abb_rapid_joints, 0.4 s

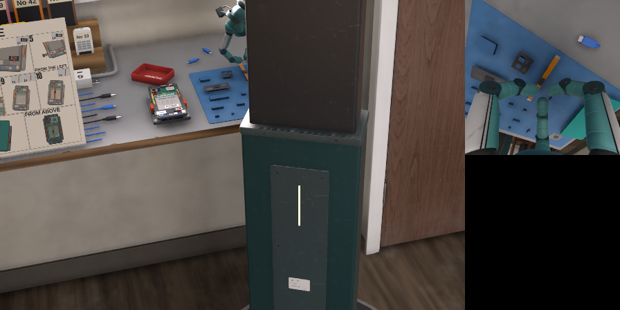R joints -29 19 73 40 -92 92, 403 260 40, 0 0 -100, 49 -87 0, 16, tips 0 -16 136, 14 8 136, -14 8 136. Torso joints 821. Base. Camera -1395 -237 979, 80 24 -55, 26 -96 -5
MoveAbsJ [-28.9,19.3,73.4,40.2,-92.4,91.7], vmax, fine, tool0;
g_MoveTo 15.9;
Set_thumb [0.0,-16.3,135.9];
Set_index [14.1,8.2,136.2];
Set_middle [-14.0,8.1,136.3];
Set_torso [821.4];
Set_base [0.0,0.0,0.0];

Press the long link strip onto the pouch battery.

MoveAbsJ [-29.1,19.4,68.0,39.9,-87.5,88.5], vmax, fine, tool0;
g_MoveTo 15.8;
Set_thumb [0.0,-16.2,135.9];
Set_index [13.8,7.9,135.9];
Set_middle [-13.7,7.4,136.1];
Set_base [0.1,0.0,0.0];
